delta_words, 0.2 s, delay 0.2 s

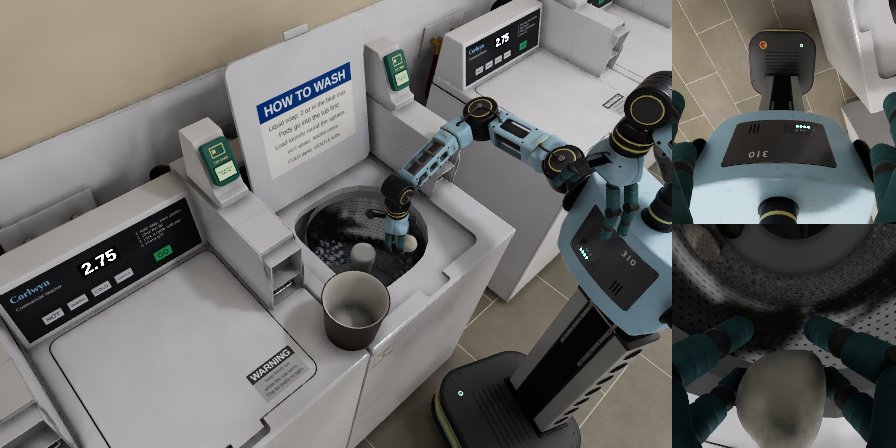R 263 1229 964, 15 99 -3, 26 -1 97, 28, tips 18 -25 129, 19 19 128, -19 29 130, -19 -28 130. L 489 660 624, 0 100 0, -36 0 93, 112, tips 19 66 131, 19 -66 131, -19 -66 131, -19 66 131. Camera 2127, 5 77 64, 100 -7 0

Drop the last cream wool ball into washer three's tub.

R right 1 down 60 tipaway 0 close 1t500500500i500500500m500491498r500508498 L right 0
